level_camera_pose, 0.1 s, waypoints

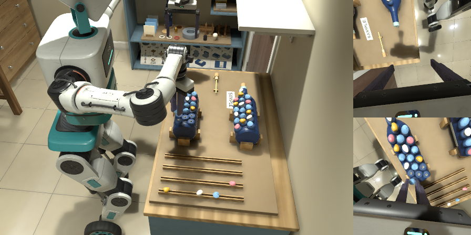R 0 811 885, 0 100 0, 73 0 -68, 22. L 26 734 1360, 0 100 0, -99 0 11, 128. Base. Camera 988, 0 69 72, 100 0 0
R500703471500600500573500432022 L507684590500600500401500511128 B500500500

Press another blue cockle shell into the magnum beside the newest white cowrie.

R500705474500600500573500431000 L506683590500600499401500511128
